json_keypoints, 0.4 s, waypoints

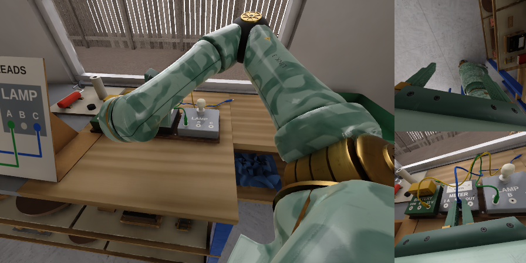R 559 -287 105, 59 -61 -53, -75 -66 -8, 9. L 489 309 184, -7 0 -100, 0 -100 0, 110. Base. Head -52 41. Camera 224 -66 365, 47 -59 -65, -79 -62 0
{"right": {"points": [487.5, -214.4, 168.8, 569.6, -277.6, 106.6, 547.8, -297.0, 104.3]}, "left": {"points": [497.2, 310.0, 304.0, 489.5, 244.5, 184.6, 489.3, 374.5, 184.0]}, "base": [0.0, 0.0, 0.000], "head": [-0.903, 0.713]}

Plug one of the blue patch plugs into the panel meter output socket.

{"right": {"points": [485.9, -241.4, 147.7, 566.3, -307.8, 87.3, 552.0, -321.8, 87.0]}, "left": {"points": [497.3, 309.8, 304.1, 489.5, 244.2, 184.6, 489.4, 374.2, 184.0]}, "base": [0.0, -0.1, 0.000]}
